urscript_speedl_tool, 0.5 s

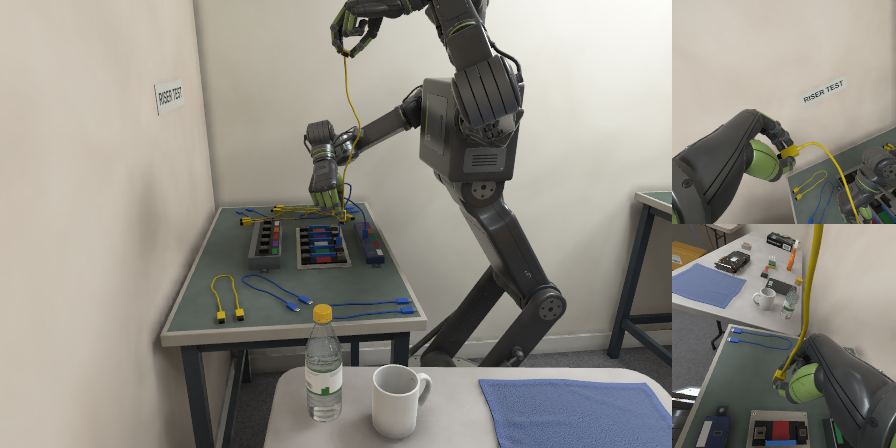R 11 379 1091, 31 95 -6, -22 1 -98, 3, tips 15 33 125, 16 59 126, 6 44 74, -10 40 66, -22 39 60. L 23 -12 1008, -42 87 27, 91 42 7, 12, tips 15 -32 124, 24 -60 126, 6 -60 125, -11 -43 56, -22 -42 51. Base. Camera 553, 0 35 94, 100 1 0

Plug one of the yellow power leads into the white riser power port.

speedl(in_tool([0.000, 0.000, 0.000, 0.00, 0.00, 0.00]), a=5) # right
rq_move(255) # right
set_thumb([0.002, 0.019, -0.007]) # right
set_index([0.003, -0.019, -0.008]) # right
set_middle([0.000, 0.000, -0.005]) # right
set_ring([0.000, 0.000, -0.005]) # right
set_little([0.001, 0.001, -0.003]) # right
speedl(in_tool([0.000, 0.000, 0.000, 0.00, 0.00, 0.00]), a=5) # left
rq_move(255) # left
set_thumb([0.000, 0.000, 0.000]) # left
set_index([0.000, 0.000, 0.000]) # left
set_middle([0.000, 0.000, 0.000]) # left
set_ring([0.000, 0.000, 0.000]) # left
set_little([0.000, 0.000, 0.000]) # left
set_base([0.000, 0.000, 0.000])
